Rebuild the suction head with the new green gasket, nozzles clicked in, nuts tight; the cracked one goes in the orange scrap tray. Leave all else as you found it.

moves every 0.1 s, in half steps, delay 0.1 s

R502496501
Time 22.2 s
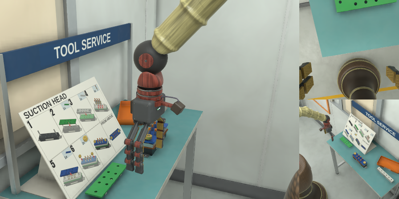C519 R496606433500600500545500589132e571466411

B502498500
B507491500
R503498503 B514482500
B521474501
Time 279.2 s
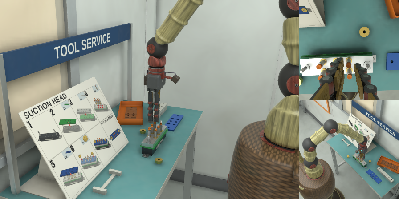C519 R504620542500600500535500594021e561474499

hold
hold
hold
R504498501
hold
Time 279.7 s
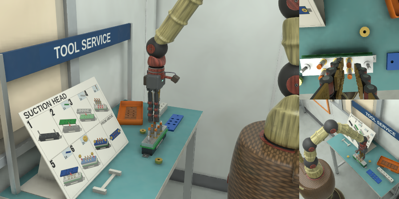C519 R503620542500600500535500594021e561474499

R504498501
hold
hold
R511492518500486500540
R523488539500470500540
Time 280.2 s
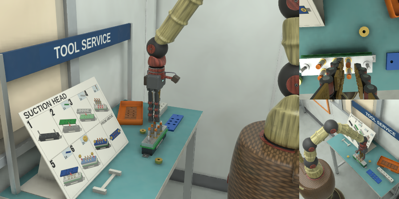C519 R504620542500600500535500594021e561474499

R538490570499446502540
R548500590499426502540
R554516603500408500540
R556534603500398500540
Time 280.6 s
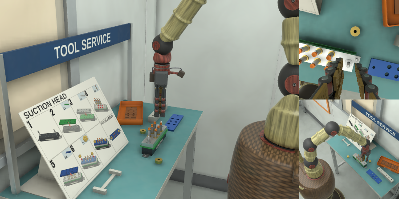C519 R510619555499600500500500600026e564474506

R555548601500394500534
R551556598502396501500
R548556590504406501500
R545552581504418501500
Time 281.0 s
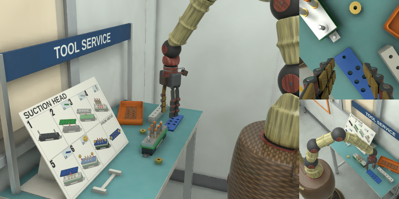C519 R521628577500600498433501574061e565483520

R534540562503440499500
R524526542503462499500
R511510518503482499500
hold
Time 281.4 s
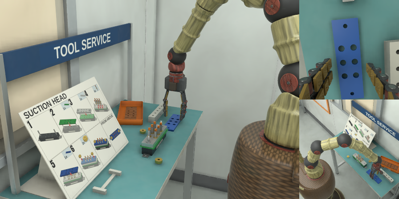C519 R528638591500600499407501537068e566491531

R501498496
R501498496502500501500
hold
hold
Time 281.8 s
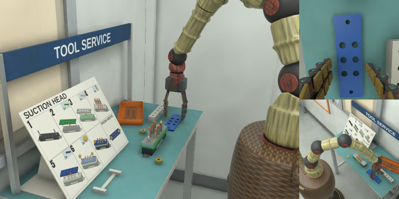C519 R528638591500600500406500535068e566492531

hold
hold
R499496496
hold
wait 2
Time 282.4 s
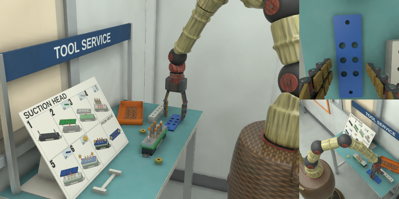C519 R528638591500600500406500535068e566491531

R499504497
R499512497
R499520496
R501520498
R501512498
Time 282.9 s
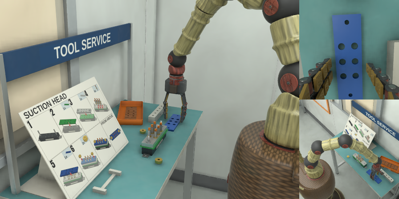C519 R528641591500600500406500535068e565493532

R501500498
hold
hold
R501496498500500500476
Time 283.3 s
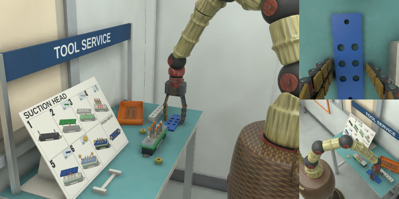C519 R528643591500600500406500535068e565494533

hold
hold
hold
hold
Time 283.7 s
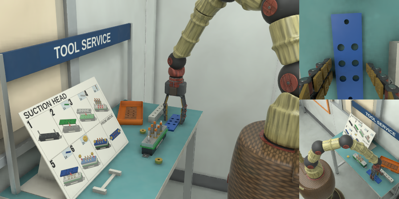C519 R528643591500600500406500535067e565494533

hold
hold
hold
hold
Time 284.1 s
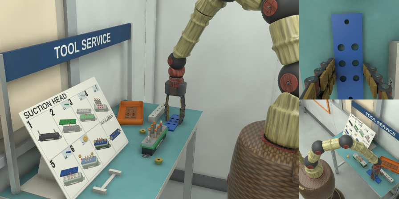C519 R528643591500600500406500535053e565494533

hold
R501494496
R499480496
R497460490
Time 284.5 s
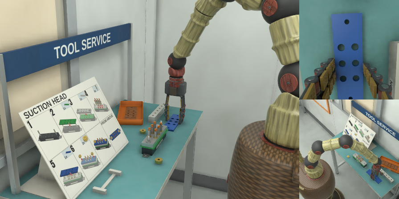C519 R528643591500600500406500535053e565494533

R490432473
R482416452
R469412428
R463422409
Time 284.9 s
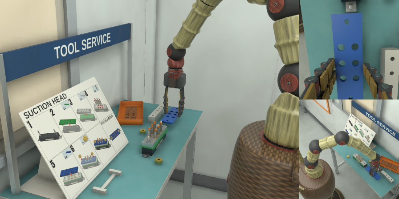C519 R525629585500600501406500535053e567486526

R456444394
R452466387
R450482380
R450488380
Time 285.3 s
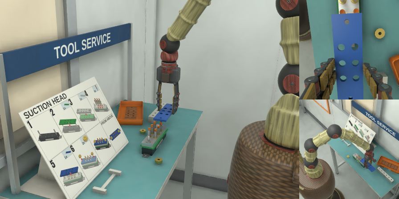C519 R516620563500600501406500535053e566476511

R454492385
R459494397
R469502422
R479508449
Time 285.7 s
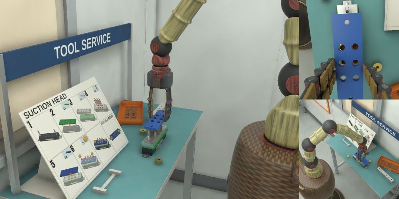C519 R506619540500600501406500535053e564472499

R492508474
hold
hold
hold
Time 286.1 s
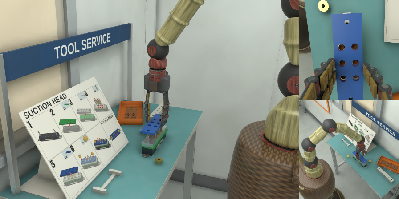C519 R504620536500600500406500535053e562472496

hold
hold
R502498501
R503498503
hold
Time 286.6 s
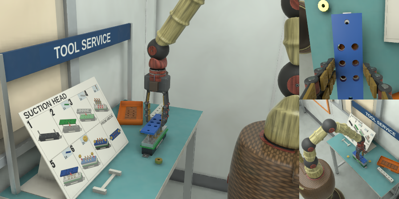C519 R504621536500600500406500535053e562473496

hold
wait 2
R503498499
R503500499
R503502499
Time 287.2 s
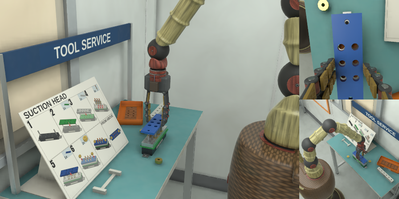C519 R505621536500600500406500535053e562473497

R502504501
R502506501
R502506501
R503506499
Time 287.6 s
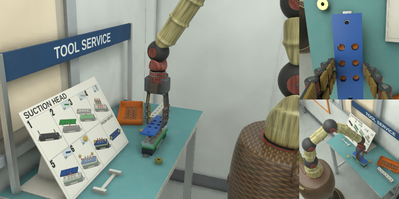C519 R505623536500600500406500535053e561474497

R503506499
R503506499
R502506501
R502506501
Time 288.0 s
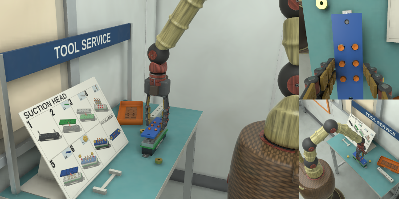C519 R505625536500600500406500535053e560475498

R503506499
R503506499
R503506499
R502504501
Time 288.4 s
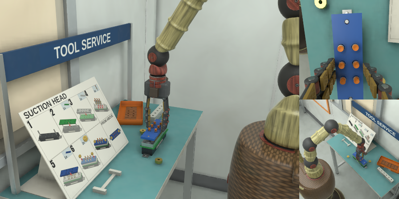C519 R505627536500600500406500535053e559476499

R502500501
R502498501
R503498499
R503500499
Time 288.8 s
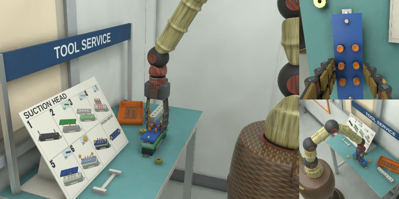C519 R505628536500600500406500535053e558476499

R503500499
R502500501
R502502501
R502502501
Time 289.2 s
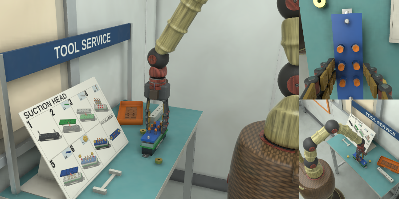C519 R505629536500600500406500535053e558477499

R502502501
hold
R503498499
hold
hold
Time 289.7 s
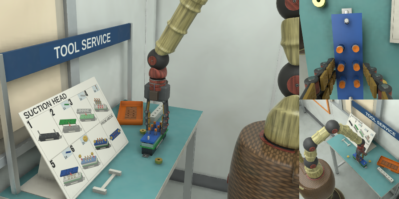C519 R505630536500600500406500535053e557477500

R502498501500500500511
hold
hold
hold
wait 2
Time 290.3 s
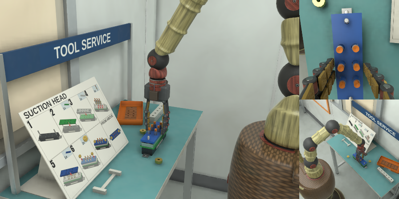C519 R505630536500600499406500535061e557478500

R503492499
R503480499
R500462500502502501500
R499444504500508500500
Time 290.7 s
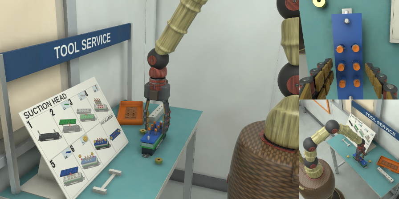C519 R505629536500600500406500535064e558477499

R489444521500514500500
R471462554500518500500
R455486582500522500500
R446502596498526499500
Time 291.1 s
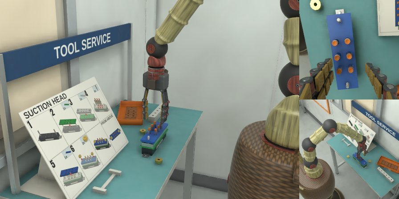C519 R502619541500600500410499543064e560474499

R455520584500526500500
R471544556502520501500
R489566526502514501500
R497578508
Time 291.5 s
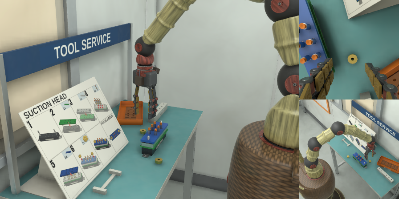C519 R492624558501600499418501557064e552483509

R503566499
R503534497
hold
hold
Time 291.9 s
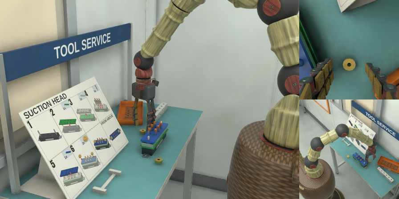C519 R491637559501600499420501560064e547491514

hold
R501498498
hold
R499498497
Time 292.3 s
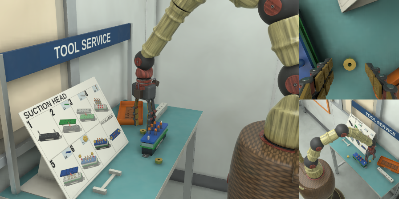C519 R492636559500600500420500560064e547490514

hold
hold
R503498499
hold
R503498499500500500476
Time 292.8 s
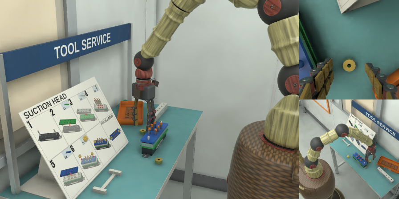C519 R491637558500600500420500560064e547490514

R500504500
R500512500
R500518500
R500520500
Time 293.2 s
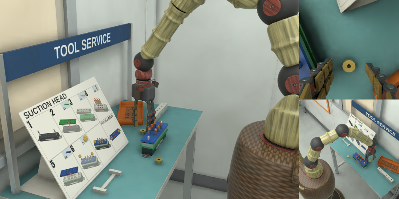C519 R491638559500600500420500560064e546491514

R503518499
R503512499
hold
hold
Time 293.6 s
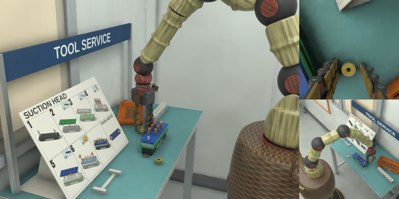C519 R491642559500600500420501560040e545494515

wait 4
R503496499
hold
hold
hold
R503496499500500500478
hold
hold
hold
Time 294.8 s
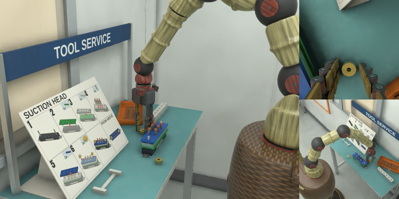C519 R491642559500600500420500560040e545494515

hold
hold
hold
hold
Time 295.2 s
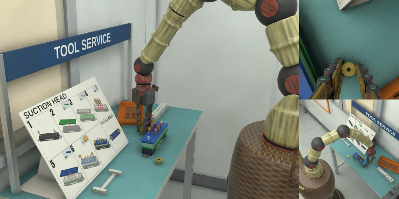C519 R491642559500600500420500560026e545494515

hold
hold
R501482498502490501500
R503456499502472501500
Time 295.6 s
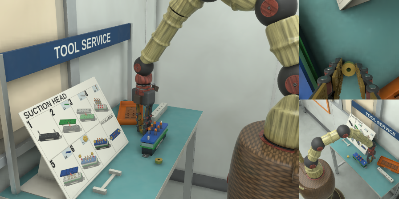C519 R491642559500600500419500559025e545494515

R510426497500446500500
R522410491498420499504
R544416481498400499500
R573436470498388499500
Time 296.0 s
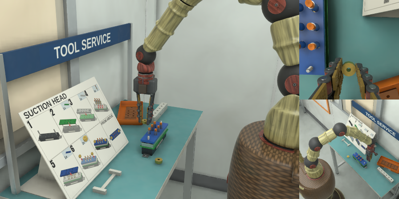C519 R494628558500600500402500519025e551486511

R583464467498398499500
R570488473500424500500
R546502482499456497500
R520504492499480497500
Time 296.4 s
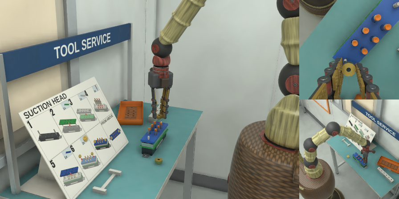C519 R509622552499600501410499456025e562476505

hold
R500498500500500500500
R503496499
hold
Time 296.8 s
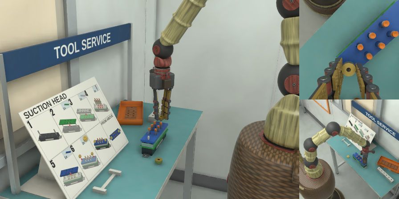C519 R510623552500600500412500452025e562475505

R503498499
R502502501
R503506499
R503508499
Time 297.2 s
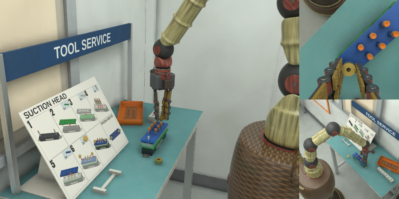C519 R510623552500600500412500452025e562476505

R501508498
R501506498
R503506499
R503504499
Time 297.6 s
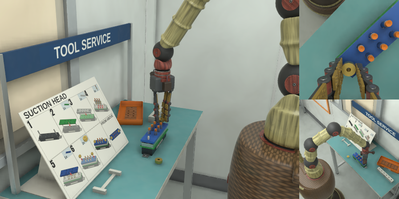C519 R510626551500600500412500452025e561477506

hold
hold
R503500499500548500500
R503500499500596500500
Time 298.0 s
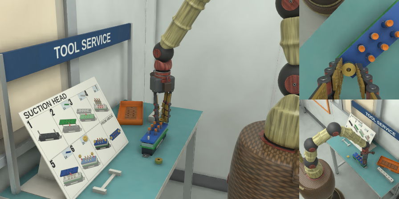C519 R510626552500600500411500454025e561477506

R502500501500620500500
R503500499500622500500
R503500499501624498500
R503500499501624498500
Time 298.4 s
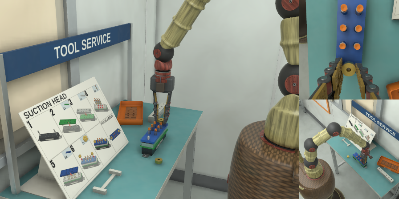C519 R510626552500600500407500536025e561477506

R503500499500622500500
R503500499500622500500
R503500499500624500500
R503500499501624498500
